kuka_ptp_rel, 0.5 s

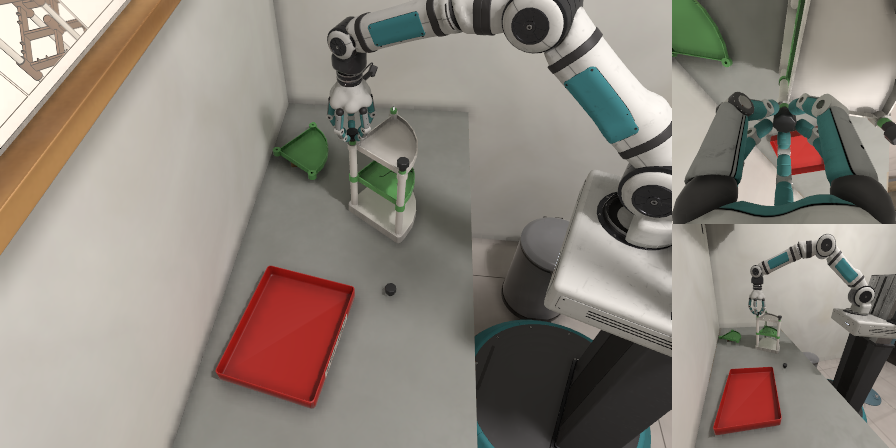R joints 6 44 74 0 63 -126, 706 -72 296, 0 0 -100, -50 86 0, 31, tips 0 -24 146, 22 -7 146, 14 19 146, -14 19 146, -22 -7 146. Torso joints 706. Base. Camera 233 787 1110, 34 -54 -77, -88 -48 -5

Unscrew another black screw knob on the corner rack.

PTP_REL {A1 0.00, A2 -0.18, A3 0.25, A4 -0.01, A5 -0.20, A6 55.79}
GRIP(35.7)
SET_thumb({thumb_x 0.0, thumb_y 0.2, thumb_z 0.0})
SET_index({index_x 0.9, index_y 0.1, index_z 1.0})
SET_middle({middle_x 0.8, middle_y 1.2, middle_z 0.0})
SET_ring({ring_x 0.4, ring_y 1.0, ring_z 0.1})
SET_little({little_x -2.3, little_y -0.5, little_z -0.3})
